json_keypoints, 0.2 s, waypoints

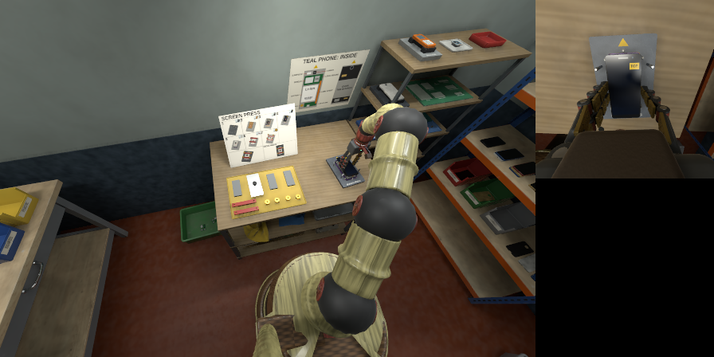R 657 -342 70, 0 0 -100, 20 -98 0, 65. Base. Camera 48 179 967, 53 -6 -84, -11 -99 0
{"arm": {"points": [657.3, -342.2, 190.0, 648.4, -300.5, 70.1, 665.5, -383.7, 70.0]}, "base": [0.0, 0.0, 0.000]}

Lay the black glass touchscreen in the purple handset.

{"arm": {"points": [657.3, -343.0, 170.7, 649.3, -304.2, 50.7, 665.3, -381.9, 50.7]}, "base": [0.2, 0.0, 0.000]}
